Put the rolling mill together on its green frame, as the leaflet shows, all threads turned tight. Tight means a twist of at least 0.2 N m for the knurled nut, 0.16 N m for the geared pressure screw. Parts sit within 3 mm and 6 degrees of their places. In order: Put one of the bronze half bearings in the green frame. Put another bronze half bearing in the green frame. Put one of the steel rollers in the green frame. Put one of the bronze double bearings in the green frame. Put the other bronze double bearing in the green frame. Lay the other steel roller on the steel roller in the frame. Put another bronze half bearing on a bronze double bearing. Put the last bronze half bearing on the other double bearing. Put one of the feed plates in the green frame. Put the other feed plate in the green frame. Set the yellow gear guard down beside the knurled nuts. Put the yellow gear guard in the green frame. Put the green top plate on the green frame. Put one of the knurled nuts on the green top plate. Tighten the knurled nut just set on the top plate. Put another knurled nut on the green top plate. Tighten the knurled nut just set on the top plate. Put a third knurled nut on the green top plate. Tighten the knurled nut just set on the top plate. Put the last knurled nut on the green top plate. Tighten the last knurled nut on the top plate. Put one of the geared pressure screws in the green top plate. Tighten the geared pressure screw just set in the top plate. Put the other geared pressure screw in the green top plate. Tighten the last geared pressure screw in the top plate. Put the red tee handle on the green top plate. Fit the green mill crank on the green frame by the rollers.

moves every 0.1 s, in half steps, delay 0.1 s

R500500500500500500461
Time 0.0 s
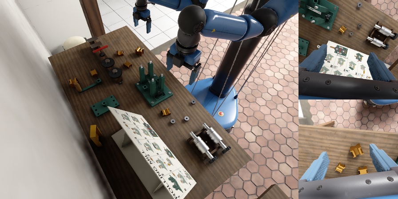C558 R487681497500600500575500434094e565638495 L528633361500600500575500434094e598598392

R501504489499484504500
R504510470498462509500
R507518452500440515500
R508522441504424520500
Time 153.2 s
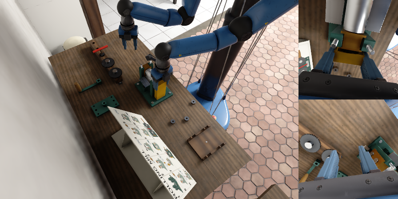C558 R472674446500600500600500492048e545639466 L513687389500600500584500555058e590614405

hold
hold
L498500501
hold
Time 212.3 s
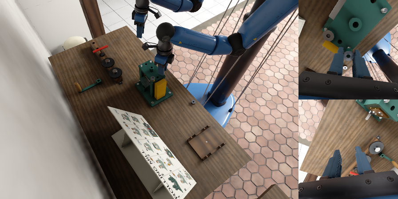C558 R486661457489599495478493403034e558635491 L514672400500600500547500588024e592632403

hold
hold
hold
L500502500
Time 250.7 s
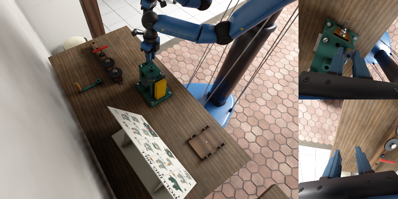C558 R494661487483599497454490412034e574639501 L499675424500600500562500578023e578624412

L500508500
L500508500
L499508498
L500500500
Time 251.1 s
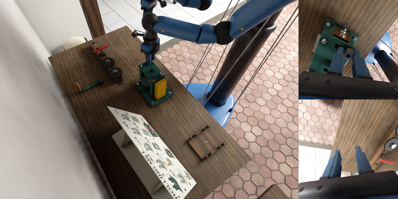C558 R494661487483598497454489412034e574639501 L499677424500600500562500578023e578624412

hold
hold
hold
hold
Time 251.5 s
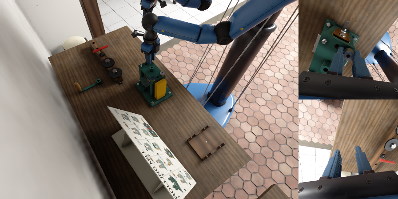C558 R494661487483599497454490412034e574640501 L499677424500600500562500578023e578624412

hold
L499500498500508500500
L499500498500548500500
L500500500500592500500
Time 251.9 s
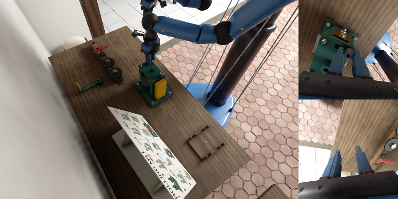C558 R494661487483599497454490412034e574639501 L499677424500600500564500577023e578624412

L500500500500610500500
L500500500500614500500
L500502500500614500500
L500500500500614500500
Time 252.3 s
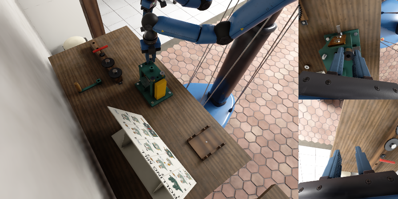C558 R494661487483599497454490412034e574639501 L499677423500600500600500510023e578624412

L502500499500614500500
L502500499500614500500
L502500499500616500500
L502500499500614500500
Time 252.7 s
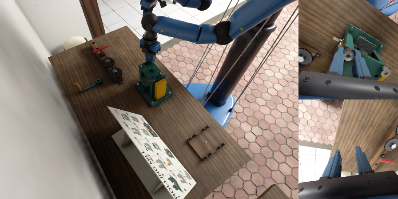C558 R494661487483599497454490412034e574639501 L499677424500600500572500430023e578624412

L502500499500614500500
L504500499500614500500
L504500499500614500500
L503500497500616500500
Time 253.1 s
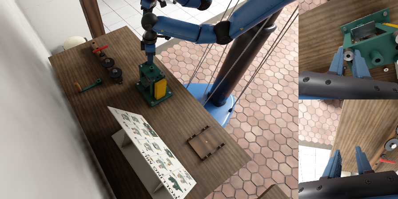C558 R494661487483599497454490412034e574640501 L499677424500600500493500400023e578624412

L503500497500616500500
L503500497500614500500
L503500497500614500500
L503500495500614500500
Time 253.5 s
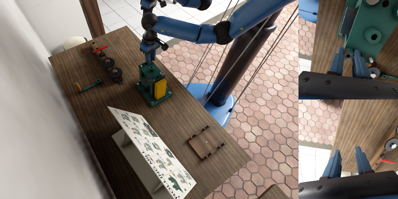C558 R494661487483599497454489412034e574639501 L499677424500600500419500441023e578624412

L501502496500614500500
L501502496498614501500
L501502496499614502500
L501502496500614500500
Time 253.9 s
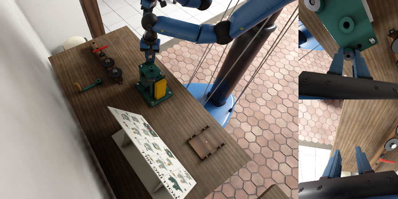C558 R494661487483598497454489412034e574639501 L499677424500600500403500524023e578624412

L501500496500614500500
L499502496501606502512
L499502496500566500500
L499500496500524500500
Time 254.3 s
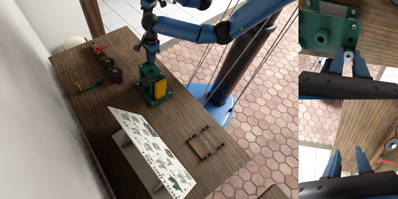C558 R494661487483599497454489412034e574639501 L499677424500600500454500589023e578624412

hold
L500500500501492502500
L500500500500450500500
L501498502500408500500
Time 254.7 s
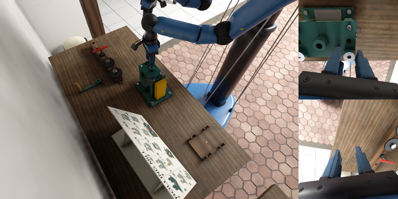C558 R494661487483599497454490412034e574640501 L499677423500600500461500592035e578624412

L501498502500388500500
L500500500500386500500
L499500498500386500500
L500500500500386500500
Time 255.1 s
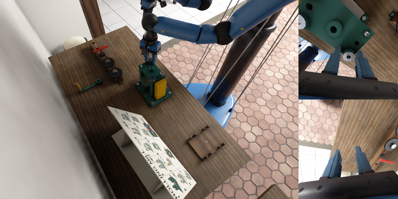C558 R494661487483599497454489412034e574639501 L499677424500600500408500539035e578624412

L500500500500386500500
L500498500500386500500
L502498499499384498500
L502500499499384498500
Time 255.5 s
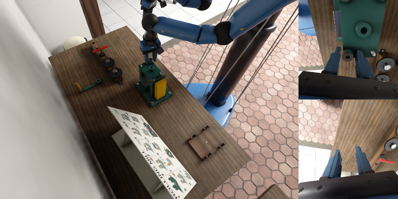C558 R494661487483599497454490412034e574639501 L499677423499600500411499455035e578624412

L500500500500386500500
L500500500500386500500
L501500502500386500500
L501498502500386500500
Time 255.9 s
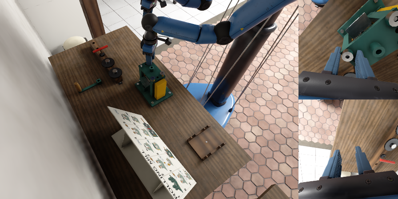C558 R494661487483599497454490412034e574639501 L499677423500600500478500402035e578624412

L500498500500386500500
L500500500500386500500
L500500500500386500500
L500500500501386502500
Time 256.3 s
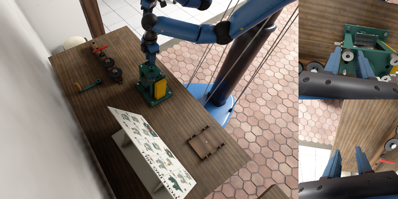C558 R494661487483599497454490412034e574639501 L499677424500600500560500420035e578624412

L502500499501386502500
L502500499500386500500
L500498500500384500500
L500498500500384500500
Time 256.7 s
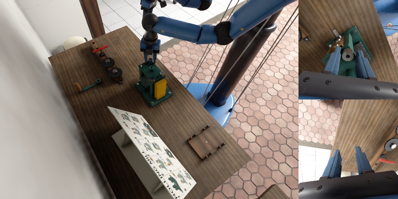C558 R494661487483599497454490412034e574639501 L499677423500600500600500495035e578624412

L500500500502386499500
L500500500500394500465
L500500500500434500500
hold
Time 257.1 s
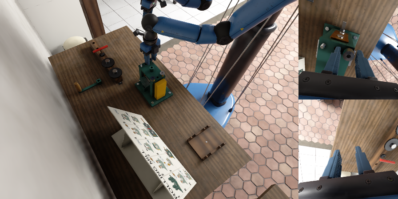C558 R494661487483599497454490412034e574639501 L499677423500600500569500572035e578624412

hold
L500498500500500500500
hold
L499498498500508500500
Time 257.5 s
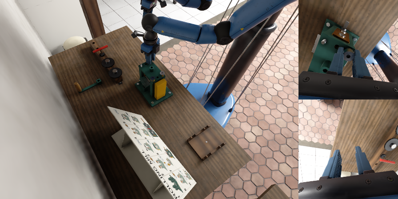C558 R494661487483599497454490412034e574640501 L499677424500600500562500578024e578624412

L499498498500548500500
L499498498500592500500
L500498500501612502500
L500498500501614502500
